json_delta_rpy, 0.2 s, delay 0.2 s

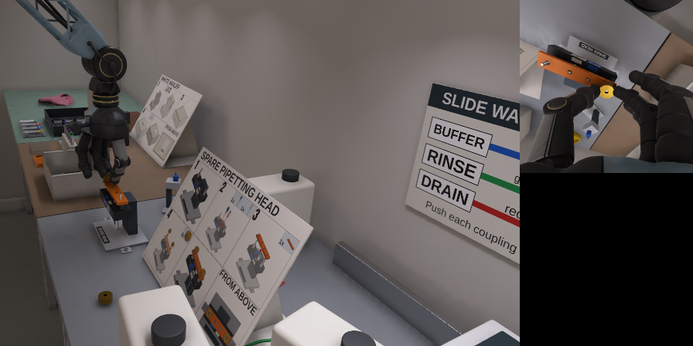R 694 38 154, -1 0 -100, -53 85 0, 20, tips 0 -22 177, 30 46 178, 0 21 178, -30 46 178. Camera 636 -1048 592, 38 85 -37, 92 -37 8

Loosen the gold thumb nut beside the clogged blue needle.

{"arm": {"position": {"x": 0.0, "y": 0.1, "z": 0.0}, "rotation": {"roll": -0.2, "pitch": 0.1, "yaw": 20.7}, "grip": 0.03}}
